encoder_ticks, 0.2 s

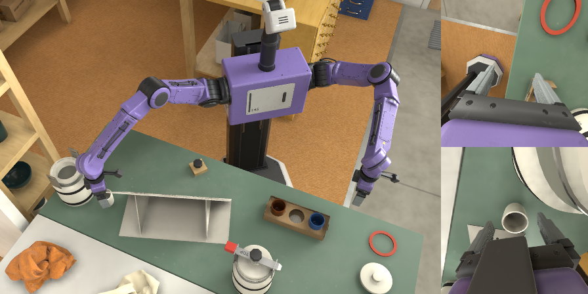R joints 152 42 -49 71 17 -71 45, 332 -723 74, 0 0 -100, -100 -8 0, 94. L joints 131 28 41 80 -23 -88 -70, 579 220 133, 0 0 -100, 81 -59 0, 82. Torso joints 698. Base. Camera 1218 -452 1485, -57 13 -81, 22 97 0
3782,2531,1488,2852,2244,1244,2560,94,3537,2368,2511,2961,1785,1043,1257,82,698,0,0,2048

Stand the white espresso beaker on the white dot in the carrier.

3768,2542,1494,2859,2237,1271,2549,94,3537,2368,2511,2961,1784,1043,1256,82,698,0,0,2048
